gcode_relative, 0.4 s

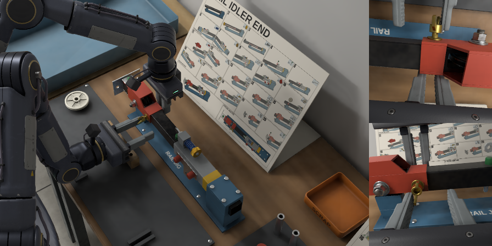R 482 12 58, 100 0 -9, 0 -100 0, 48. L 557 30 78, 0 0 -100, 0 100 0, 12. Base. Camera 54 -800 1206, 36 52 -78, 82 -57 0

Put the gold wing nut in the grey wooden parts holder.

T1 G91 G1 X0.9 Y18.9 Z16.9 A0.1 B-0.2 C-0.1 S33.2
T2 G91 G1 X-0.3 Y-0.1 Z0.2 A0.0 B0.0 C0.0 S0.0
